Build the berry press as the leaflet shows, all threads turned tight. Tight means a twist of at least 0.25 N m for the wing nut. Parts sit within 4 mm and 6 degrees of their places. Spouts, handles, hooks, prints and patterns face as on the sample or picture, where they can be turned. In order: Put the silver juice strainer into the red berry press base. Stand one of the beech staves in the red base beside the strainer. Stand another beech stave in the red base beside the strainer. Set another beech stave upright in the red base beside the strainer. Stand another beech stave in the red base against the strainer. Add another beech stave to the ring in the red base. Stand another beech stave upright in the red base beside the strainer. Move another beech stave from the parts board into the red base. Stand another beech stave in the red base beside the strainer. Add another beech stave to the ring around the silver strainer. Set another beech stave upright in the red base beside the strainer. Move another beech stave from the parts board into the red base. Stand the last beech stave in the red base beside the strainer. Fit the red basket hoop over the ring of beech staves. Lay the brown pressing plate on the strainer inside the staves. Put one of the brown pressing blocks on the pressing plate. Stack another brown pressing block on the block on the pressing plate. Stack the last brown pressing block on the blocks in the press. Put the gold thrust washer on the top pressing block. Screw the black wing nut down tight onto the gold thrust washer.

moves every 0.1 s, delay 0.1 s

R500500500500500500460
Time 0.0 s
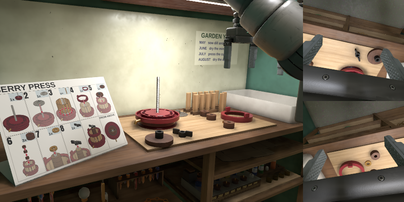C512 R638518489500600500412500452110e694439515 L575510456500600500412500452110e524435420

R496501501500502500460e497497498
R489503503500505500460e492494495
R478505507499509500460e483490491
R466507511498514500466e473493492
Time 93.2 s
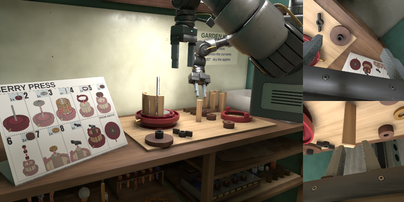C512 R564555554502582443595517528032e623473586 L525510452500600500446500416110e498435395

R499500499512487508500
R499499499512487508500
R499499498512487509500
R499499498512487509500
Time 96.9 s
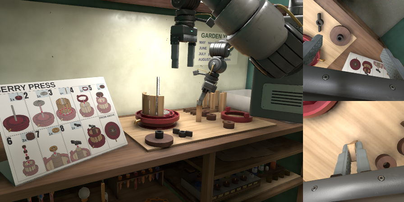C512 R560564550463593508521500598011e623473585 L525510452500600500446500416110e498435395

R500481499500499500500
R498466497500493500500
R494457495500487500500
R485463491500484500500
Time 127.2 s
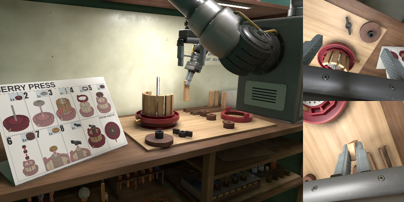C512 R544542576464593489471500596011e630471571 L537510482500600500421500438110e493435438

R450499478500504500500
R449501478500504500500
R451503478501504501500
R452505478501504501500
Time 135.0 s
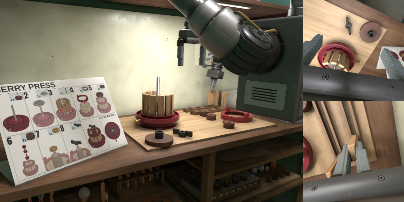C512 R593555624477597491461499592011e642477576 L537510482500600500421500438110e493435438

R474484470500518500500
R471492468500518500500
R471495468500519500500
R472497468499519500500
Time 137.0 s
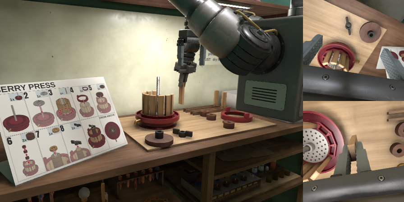C512 R537542558488597521584499554011e606459553 L537510482500600500421500438110e493435438

R474498468500519500500e465495461
R477503472500519501500e469502466
R482508479501517501500
R489513487500513500500
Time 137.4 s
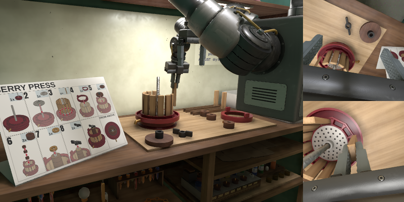C512 R526542545494597523596499528011e591457537 L537510481500600500421500438110e493435438

R496512495500509500500
R499507499
hold
R501500500500500500500
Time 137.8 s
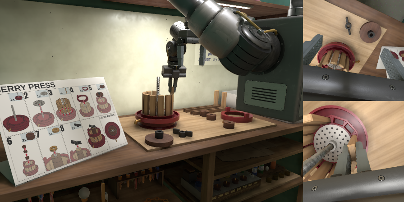C512 R524546543496597524598499518011e586462533 L537510482500600500421500438110e493435438

hold
hold
R499503499
R499506498500501500500
R499508498
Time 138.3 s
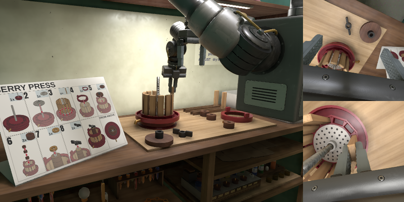C512 R524547543496597524598499517011e585463533 L537510482500600500421500438110e493435438

R500509499
R500511500
R500512501
R500511500
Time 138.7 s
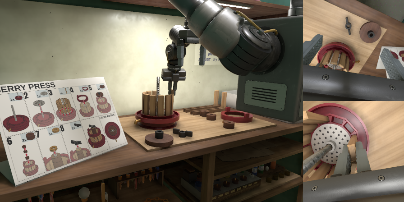C512 R524551542497597524599499517011e585465533 L537510482500600500421500438110e493435438

R500508499
hold
R500502500
hold
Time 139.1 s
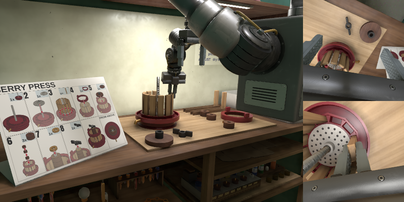C512 R524554543497597524599499517011e584467534 L537510482500600500421500438110e493435438

hold
R500502500500500500510
hold
hold
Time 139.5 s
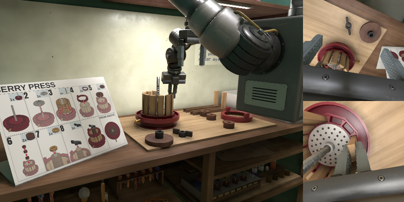C512 R524554542496597524599500517018e584467534 L537510482500600500421500438110e493435438

hold
R500498500
R500491500
R500482500
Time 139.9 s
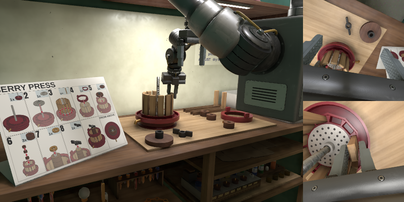C512 R524553543496597524599499517021e584467534 L537510482500600500421500438110e493435438

R501467501500502500500
R504456503500505500511e507467487
R514458511500511500500e514466494
R527470520500515500500e520471505
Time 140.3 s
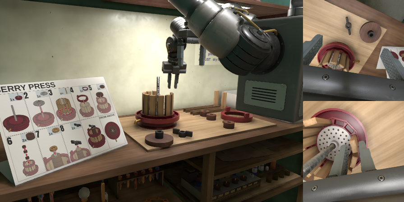C512 R527537545498597525600500508028e588455531 L537510482500600500421500438110e493435438

R536488529499516500500e526482520
R541503534499515500500e528493530
R542511536500515500500
R543511535500516500500
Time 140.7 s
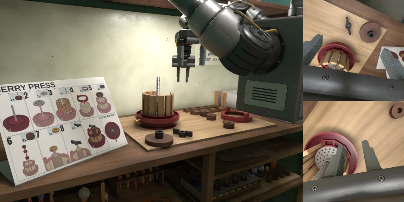C512 R543536559503597524599500485032e600450542 L537510482500600500421500438110e493435438

R542510533500516499500
R542510533500515499500
R542510533500515500500
R542510534500516500500e530504522
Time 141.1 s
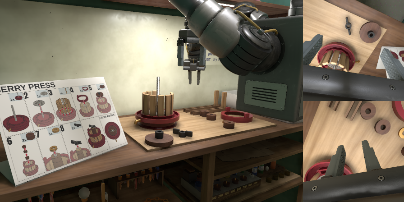C512 R559540571509597523594500465032e609452552 L537510482500600500421500438110e493435438

R543510534500516500500
R542510533500516500500
R542510533500516500500
R542510534500516499500
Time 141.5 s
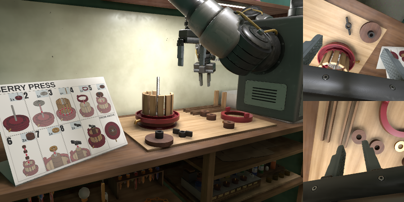C512 R577544586513597520583500444032e623455562 L537510482500600500421500438110e493435438

R541510534500515499500
R541510533500515500500e525508512
R542510533501516500500e525508511
R541509533501515500500e523510510
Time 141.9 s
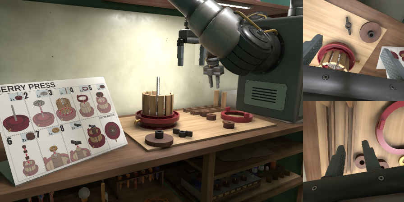C512 R595549601518597516567500426032e635459568 L537510482500600500421500438110e493435438

R540510532500514500500e520511509
R538509531500514500500
R528507523500510500500
R519505515501506500500
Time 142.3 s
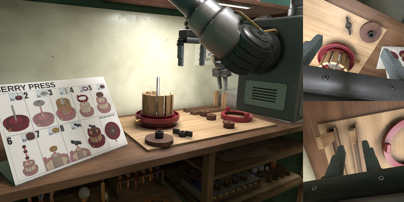C512 R613553615521597511549499413032e644465573 L538510482500600500421500438110e493435438

R509501507501503500500
R502499502
hold
hold
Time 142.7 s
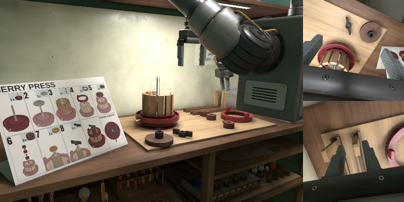C512 R615554617521597511547500412032e646466573 L537510482500600500421500438110e493435438

hold
hold
R498506497
R496512494
R497520496500499499500
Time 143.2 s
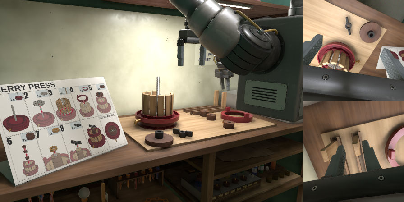C512 R615554617521597512547500412032e645466574 L537510482500600500421500438110e493435438

R499524499
R500519500500500500500
R500511499
hold
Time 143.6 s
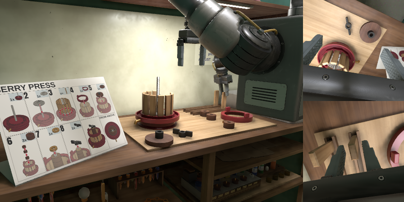C512 R614563616522597512548500412032e644471575 L537510482500600500421500438110e493435438

R500501499
R500500500
R500500501500500500468
hold
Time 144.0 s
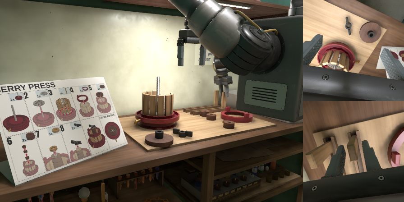C512 R614564615521597512548500412032e644472575 L537510482500600500421500438110e493435438

hold
R500500499
hold
hold
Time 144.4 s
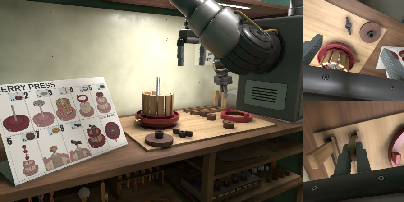C512 R614564616521597512548500412011e644472575 L537510482500600500421500438110e493435438

R500495500
R500488500
R497478499500496500500
R493467498500490500500
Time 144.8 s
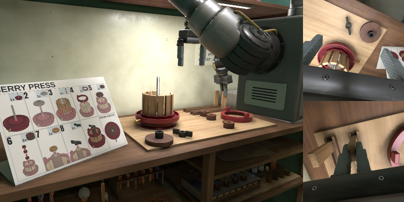C512 R614562616521597512548500412011e645471575 L537510482500600500421500438110e493435438

R487466496500485500500e497475491
R480473494500483500500e492478490
R475482492500482500500
R472488491500481500500
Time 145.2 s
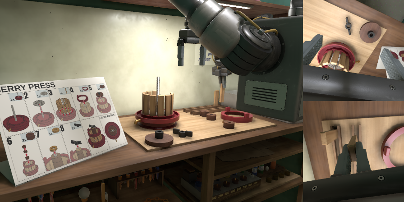C512 R607548614518597517567500425011e642460571 L537510482500600500421500438110e493435438

R470492491500481500500
R469494490500481500500
R468496489500481500500
R467498489500481500500
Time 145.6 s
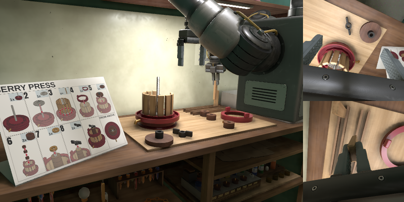C512 R596545610514597520583500444011e638458568 L537510482500600500421500438110e493435438

R467500489500482500500
R466501488500482500500
R465501486500481501500
R467500485500481501500e485504497
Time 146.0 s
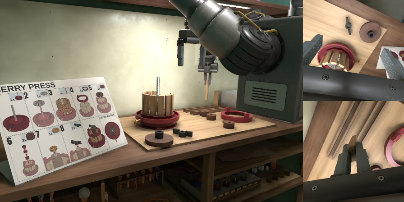C512 R581545605508597523595500470011e630457566 L537510482500600500421500438110e493435438

R467500484500481500500e484503495
R468501484500481500500
R468501483500481500500
R468501481500482500500
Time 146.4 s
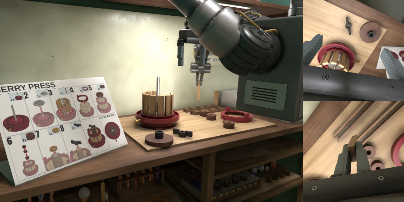C512 R566545597500597525600500501011e621458562 L537510482500600500421500438110e493435438

R469501480500481500500e484505494
R469500480500481500500e486506495
R470500481499482501500e485503493
R470501480499481501500
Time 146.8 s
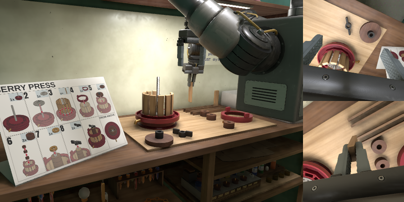C512 R554545589494597524597500526011e615460560 L537510482500600500421500438110e493435438

R471501479500481500500
R471500478500481500500
R471500478500481500500
R471501478500481500500
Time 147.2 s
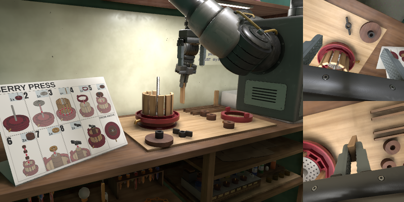C512 R541546580488597521586500552011e608460555 L537510482500600500421500438110e493435438

R472501478500482501500
R472501477500482501500
R472500476500481500500
R471500475500481500500
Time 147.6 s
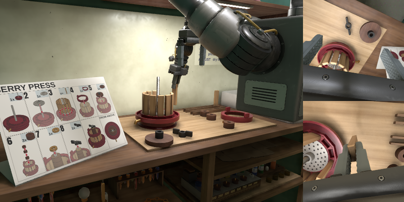C512 R529546571482597516568500573011e601461550 L537510482500600500421500438110e493435438

R472500476500482500500
R473501476500482501500
R477501480500485501500
R484500486500489500500
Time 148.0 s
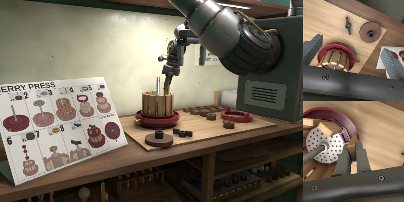C512 R517546560478597511545500589011e593463542 L537510482500600500421500438110e493435438

R491500492500494500500
R496500496
hold
R501500500500500500500
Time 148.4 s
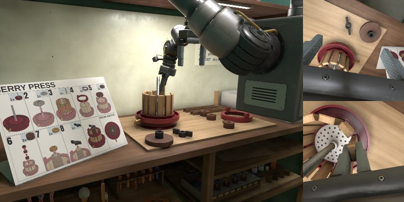C512 R512547555477597508535500594011e589464539 L537510482500600500421500438110e493435438

hold
R500501501
R501504502500499500500
R501507502
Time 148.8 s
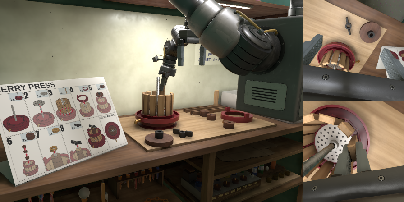C512 R512547556477597508535500594011e589464539 L537510482500600500421500438110e493435438

R501508501
R500509500
R500512499
R500513500
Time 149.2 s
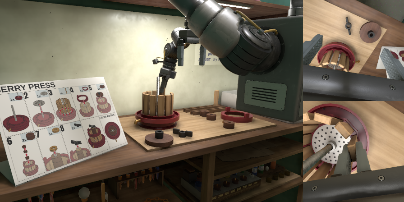C512 R512550556477597508534500594011e589466540 L537510482500600500421500438110e493435438

R500510500
R500505500
hold
hold
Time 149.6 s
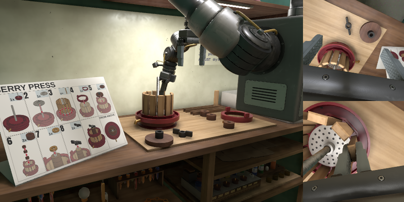C512 R512554556477597508534500594011e589468541 L537510482500600500421500438110e493435438

R500501500500500500510
hold
hold
hold
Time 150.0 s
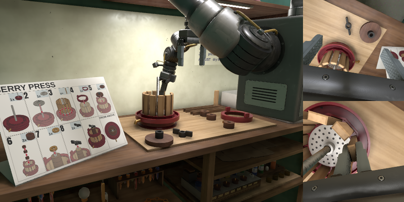C512 R512554556477597509534500594018e589468541 L537510482500600500421500438110e493435438

R500495500
R500487500
R502474501500499500500
R504460502500497499500
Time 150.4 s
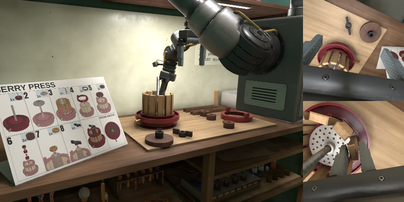C512 R512551556477597508534500594021e590465540 L537510482500600500421500438110e493435438

R513456509500493498511
R524461518500490498500
R535473527500488498500
R541484533499488498500
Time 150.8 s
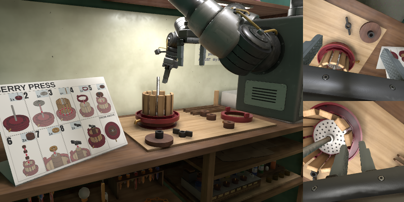C512 R517535560478597507525499597021e595456541 L537510481500600500421500438110e493435438

R543494534499489498500e533492525
R543499535500489497500e533498525
R543503534500489497500e531503525
R544505534500490498500e531506525
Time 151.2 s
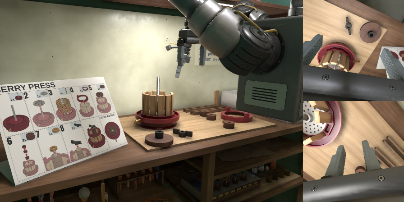C512 R535531575480598503508499600032e609451551 L538510482500600500421500438110e493435438

R543508534500491498500e530508522
R544509535500491498500e528510520
R543510534500490498500e526511518
R542511533501490498500e524512517
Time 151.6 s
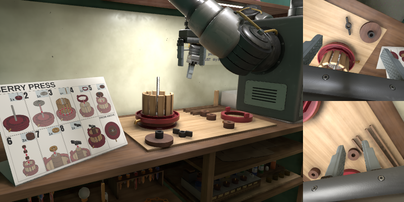C512 R554534590483598500493499600032e623454561 L537510482500600500421500438110e493435438

R543512534501491497500e522515516
R543512534500491498500e519515514
R542513533500491498500e516512510
R542513534501490498500e513513509
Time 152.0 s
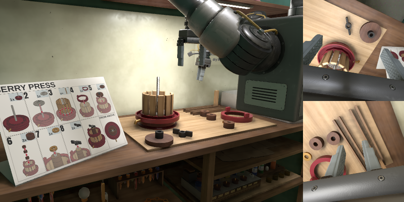C512 R572539604486599498479499598032e633460568 L537510482500600500421500438110e493435438

R542513533501490498500e510514509
R542514533500490498500e506514507
R541516533500491498500e501517506
R540519531501491497500e498521506
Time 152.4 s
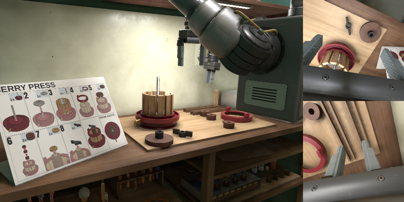C512 R592546621489599496464500593032e638468572 L537510482500600500421500438110e493435438

R532518525501491498500e496517504
R520515516501493499500e497513503
R510511508501496499500e498509502
R503505503
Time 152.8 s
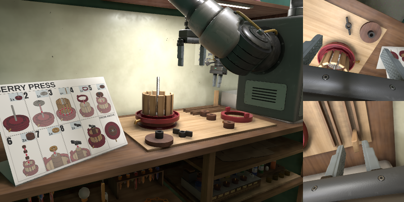C512 R604553630492600496453500588032e637475574 L537510482500600500421500438110e493435438

hold
hold
hold
hold
R501506500
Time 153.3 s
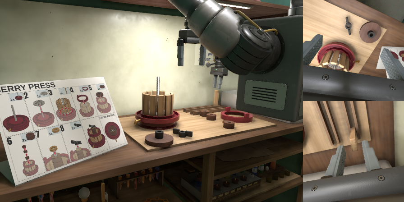C512 R605554631492600496453500588032e637475574 L537510482500600500421500438110e493435438

R501514500500501500500
R501521501
R501523501500501500500
R501517500
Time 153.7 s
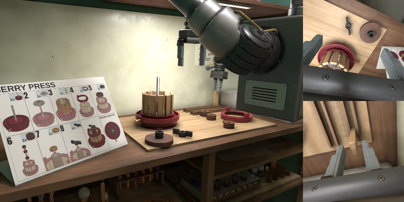C512 R605560631492600496454500589032e637478575 L537510482500600500421500438110e493435438

R500509500
hold
hold
hold
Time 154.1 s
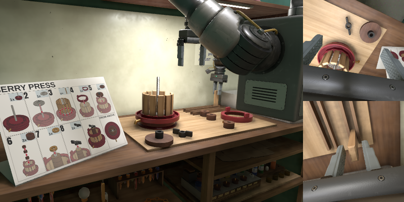C512 R605564631492600496454500589032e638481576 L537510482500600500421500438110e493435438

R500500500500500500468
hold
hold
hold
hold
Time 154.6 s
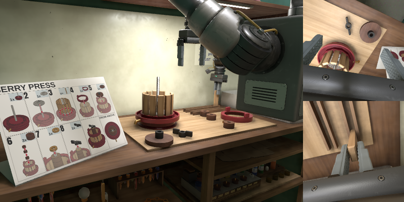C512 R605564631492600496454500589012e638481576 L537510482500600500421500438110e493435438

hold
R500495500 L500500500500488500460e505493494
R500487500 L500500500500467500460e512483488
R496476496500502500500 L500499499500453500460
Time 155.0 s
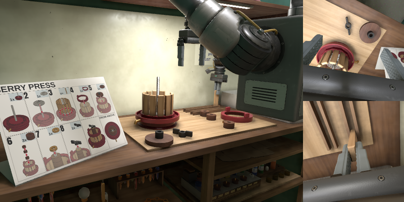C512 R605563631492600496454500589011e638480575 L537511482500600500426500433104e493434437

R490466489500506500500 L501499499500448500464e503495497
R479468481500511500500 L498504499500457500500
R468480471500515500500 L494509498500475499500
R462492464499517500500 L489517497500486498500
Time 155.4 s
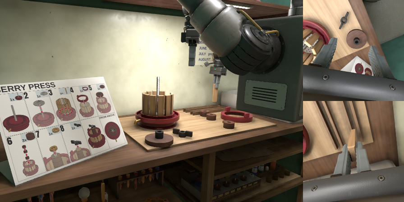C512 R599550625492600498465499594011e639470574 L537511482500600500489500401054e494432435

R459497462499518500500 L484526495501486498500
R459498462500518500500 L480532494501483497500
R459498462500518500500 L479534494501481496500
R459498462500519500500e482495493 L479535493501481496500e476527489
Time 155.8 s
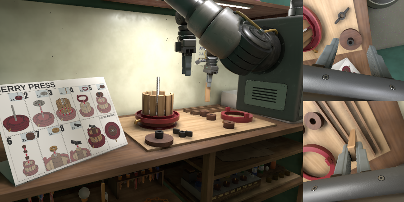C512 R584549611492600499488499599011e638469573 L531521480503600501508501400054e487439433

R460498462499519500500e478494491 L479535494502482496500
R461497462499519500500e475494489 L480533494503482495500
R460498462500519500500e472494487 L480533494503482495500
R459498462500519500500e470498486 L480533495503482494500
